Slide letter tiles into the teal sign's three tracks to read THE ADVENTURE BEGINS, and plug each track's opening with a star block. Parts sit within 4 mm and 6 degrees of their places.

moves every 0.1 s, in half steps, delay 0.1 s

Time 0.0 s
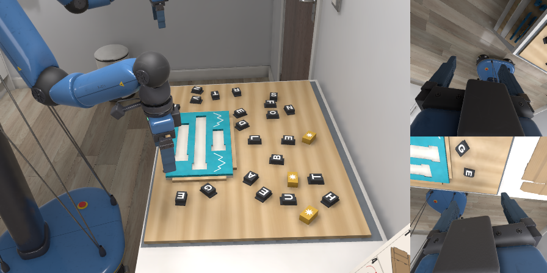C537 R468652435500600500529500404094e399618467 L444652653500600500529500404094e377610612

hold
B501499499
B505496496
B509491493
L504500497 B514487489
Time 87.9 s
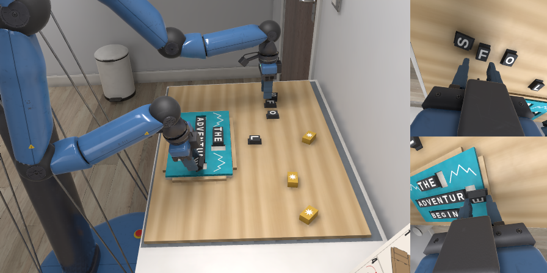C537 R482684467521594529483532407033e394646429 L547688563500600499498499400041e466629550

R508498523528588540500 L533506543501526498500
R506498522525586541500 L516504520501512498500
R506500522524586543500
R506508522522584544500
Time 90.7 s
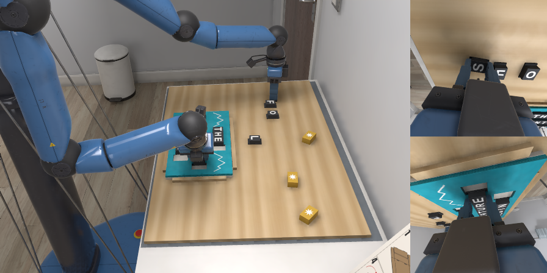C537 R485692484500585553400500501033e407647433 L553696571500600500483500402033e477618555

R501500507 L500498500
L500494500500500500491
L500484500
L498472499
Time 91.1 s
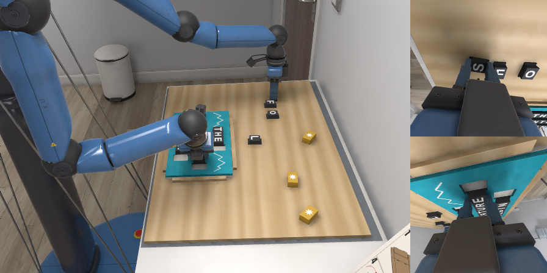C537 R485693485500585552400500501041e408647433 L553695571500600500483500402033e477618555

R500496500 L488458489500506500500
R500490500 L473452471498514499500
R498478499 L445466442498526499500
R502470496500498500510 L422484418496538498500
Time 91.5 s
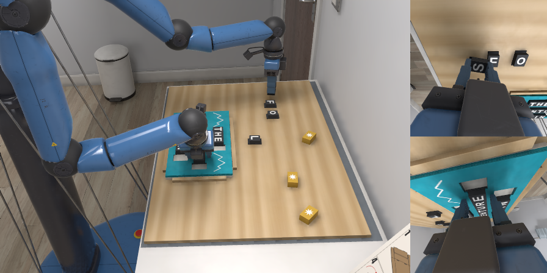C537 R485691485500585553400500501049e408647433 L549687567501600499475500403033e471624553

R514472487498496499500 L411496408496542498500
R531478473494492494500 L411498408496544498500
R559490450487482491500 L413500409496544498500
R587498429480474487500 L413502409496544498500
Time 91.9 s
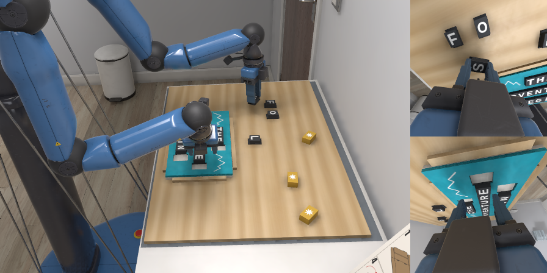C537 R490686481500587550400503496059e411647434 L530685547503600497446499416033e452638545

R598502417478470486500 L412502406496544498500
R599504415477470487500 L412502406497544496500
R599502415476470489500 L411502408497544496500
R599500415475468488500 L411500408497544496500
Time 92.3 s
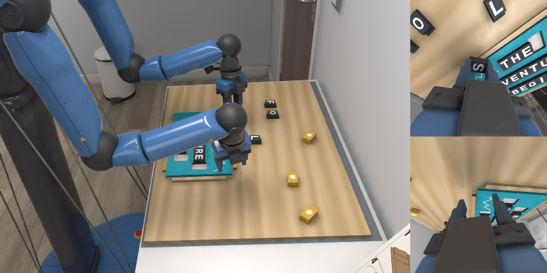C537 R511686463500593536404510473059e430645436 L511685527505600495422500437033e433645540

R599502415476468489500 L411500408496544495500
R598502417475468491500 L411500408496542495500
R599502415475468491500 L411500408497542496500
R599502415476468494500 L413502409498544495500
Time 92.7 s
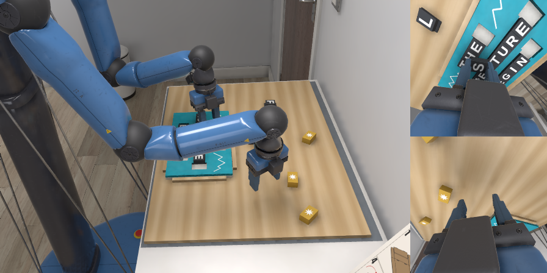C537 R533687445499598519415509449059e451638434 L492685507506599491406503465033e418647540

R597502419477468496500 L415506410498544495500
R590502424479470497500 L421508415498540495500
R567504445484478496500 L441514438497530496500
R542506466490486497500 L462520461496518498500
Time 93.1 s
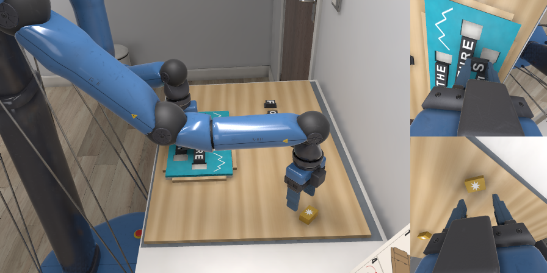C537 R553688428499600504429502430059e472624431 L475686488508599489400508495033e410647543

R518506485494492499500 L481514480
R505502496 L494504494
L498500499500502500500
R500500500
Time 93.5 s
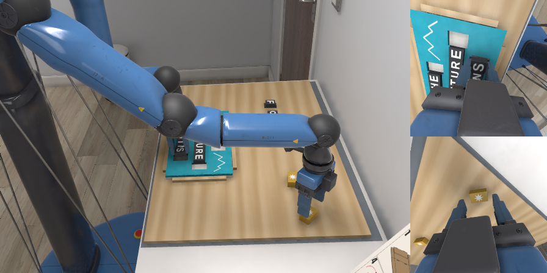C537 R556689425499600500432500426059e478619430 L471689485508599488400508500033e409647544

L500500500
R500502500 L500502500
R499514502501502498500 L499512502
R498526504501504498500 L499522502500502500500
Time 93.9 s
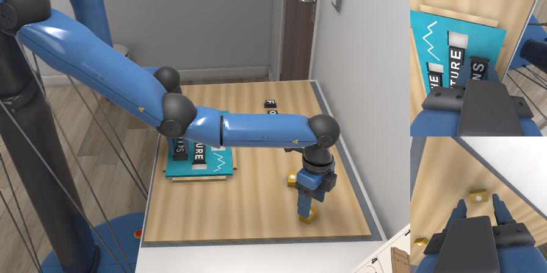C537 R556689425500600500432500427059e478619430 L471689485508599488400508501033e409647544

R499530502500504500500 L494516503
R500528500 L489506503
R500518500 L493502508500500509500
R500508500500500500477 L499502511502500517500
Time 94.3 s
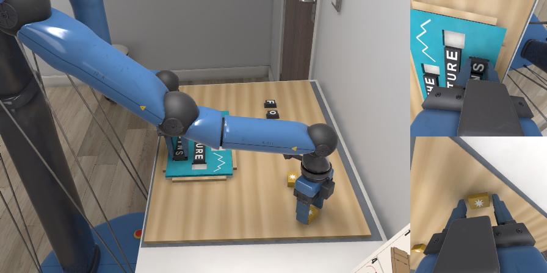C537 R556696425500600500431500428059e479618430 L470692485508599488400508501033e407647546

R500502500 L500504509511500513500
L503506504519500503500
L502510501518500501500
L500512500512500500500
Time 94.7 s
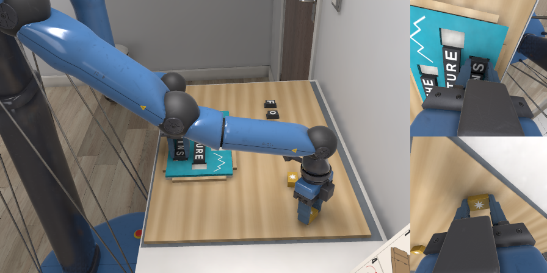C537 R556696425500600500431500428043e479617430 L471693486500600496400500501033e411647542

L500508512
R499500502500500500491 L501502523
R500498500 L499502531502500501500
R500494500 L500500530
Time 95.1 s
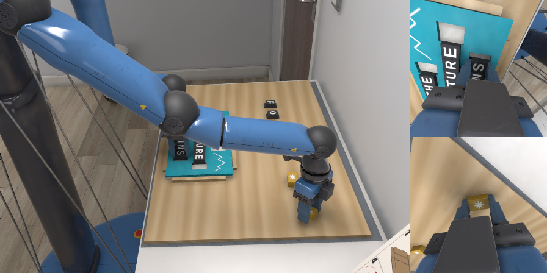C537 R556696425500600500431500428043e479617430 L471694489500600499400500501033e412647542

R500482500 L499500522
R498472504 L501500514500500500516
R488460514498504499500
R474454531498510499500
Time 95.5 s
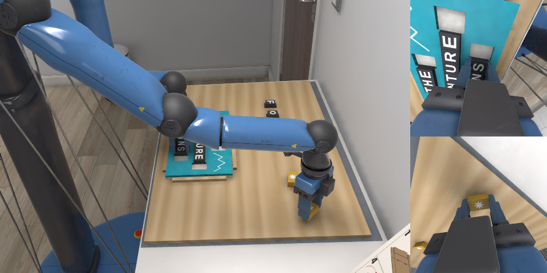C537 R556692426500600500430500428043e478619430 L471694493500600499400500501033e410647543

R453466561498520499500
R432482586496528498500
R422494596495532497500 L500496500
R421498598495534497500 L498490499
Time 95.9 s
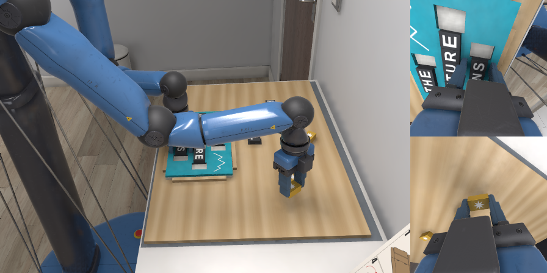C537 R545685440502600497419500441043e465630436 L471694493500600500400500501049e409647543

R423500599497534496500 L498478499
R424502597497532496500 L501470503501500498510
R421502598497532496500 L508472514497500489500
R421500598497532496500 L516478529494500478500
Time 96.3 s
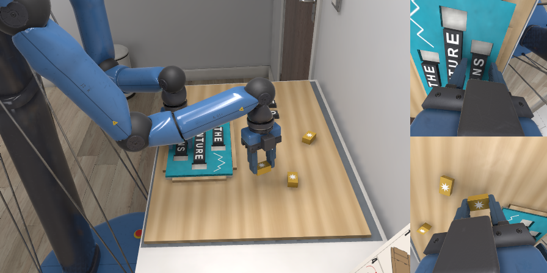C537 R528685461505600494407502463043e450638444 L471689494502600500400502501049e410647543

R426498594497532496500 L527486554487500457500
R429500591497530496500 L540490577481500439500
R432502586498528495500 L543490583481500435500
R438504580498526495500 L542490578481500435500
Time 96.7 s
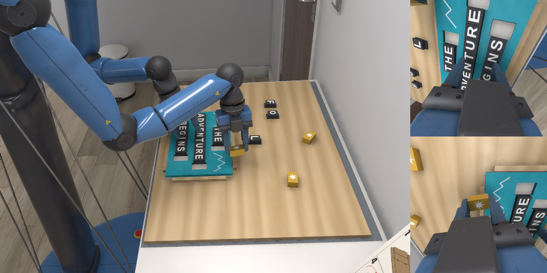C537 R511685482506599490401505485043e440642449 L478687507535593489407536499059e394645554

R445510566499522497500 L534492567483500443500
R463516546499516497500 L524494548488498459500
R478518527501510498500 L516498529494498474500
R491510511
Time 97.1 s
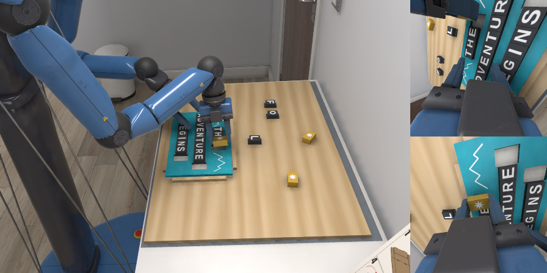C537 R501688494508599487400508500043e435642452 L485685519566573480425566494059e371637555

L503500504
hold
hold
R499512502498500499500
R498522504
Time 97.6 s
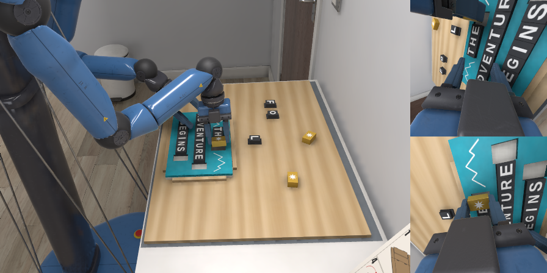C537 R501689495508599488400508501043e435642453 L485685521568571480427568493059e369636554

R492516502
R489504503
R493500508500500509500
R499502511500500516500
